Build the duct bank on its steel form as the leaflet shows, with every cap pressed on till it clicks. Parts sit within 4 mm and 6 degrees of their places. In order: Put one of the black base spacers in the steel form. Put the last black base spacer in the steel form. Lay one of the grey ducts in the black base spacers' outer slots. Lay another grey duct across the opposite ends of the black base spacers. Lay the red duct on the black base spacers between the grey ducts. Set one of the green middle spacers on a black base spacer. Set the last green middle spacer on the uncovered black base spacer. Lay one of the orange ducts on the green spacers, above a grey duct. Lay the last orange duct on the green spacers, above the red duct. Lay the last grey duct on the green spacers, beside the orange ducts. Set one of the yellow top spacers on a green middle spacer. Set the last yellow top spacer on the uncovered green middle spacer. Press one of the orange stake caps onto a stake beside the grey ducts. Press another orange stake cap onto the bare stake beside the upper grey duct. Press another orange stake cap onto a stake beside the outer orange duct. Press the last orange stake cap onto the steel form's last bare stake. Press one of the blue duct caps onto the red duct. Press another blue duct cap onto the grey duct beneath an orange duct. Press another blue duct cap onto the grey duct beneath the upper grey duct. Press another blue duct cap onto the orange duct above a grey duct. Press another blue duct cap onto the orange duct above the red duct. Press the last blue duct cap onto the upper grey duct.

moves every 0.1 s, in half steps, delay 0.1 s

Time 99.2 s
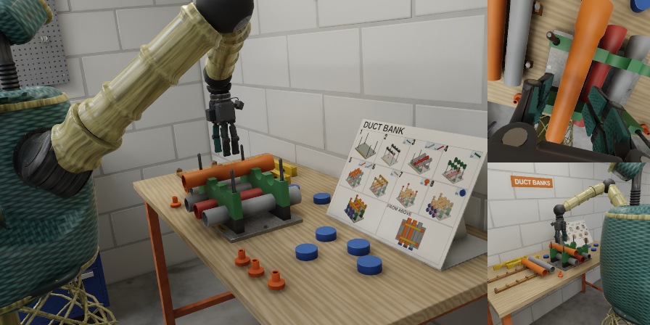C515 R476582604500600500544500410054e491483495

R480496627
R478530634e497510640
R478556628
R480570621
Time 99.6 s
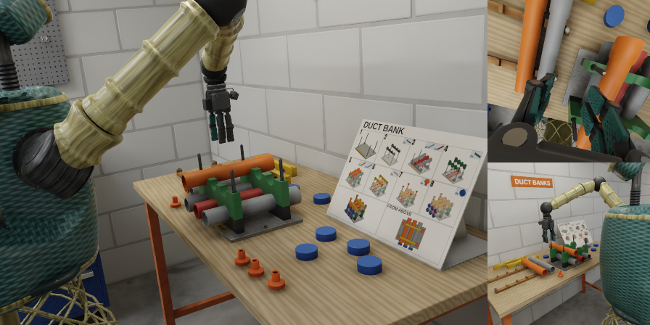C515 R472583632500600499544499410054e489483525

R482580608
R484586594
R488582572
R493570547
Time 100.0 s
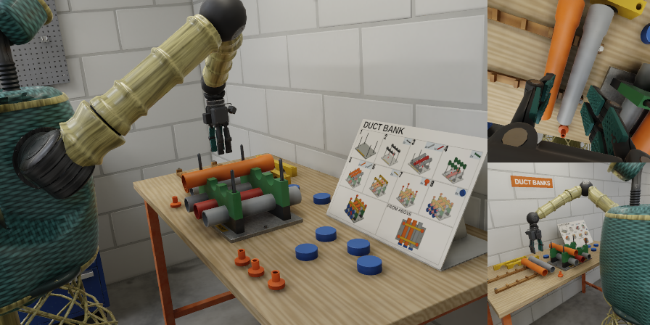C515 R468600654500600499544499410054e488493549

R496550527
R498532513
R499516504
hold
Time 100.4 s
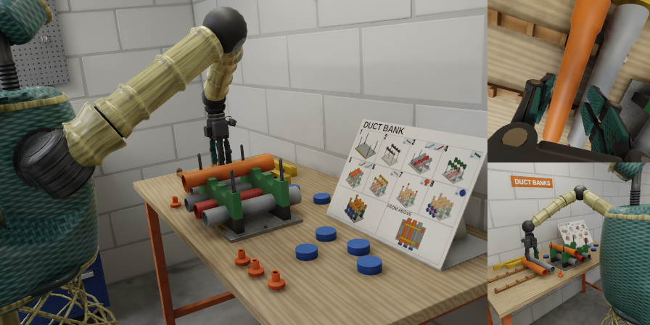C515 R467610660500600499544499410054e488497555

hold
R500498500
R500502500
R500514500
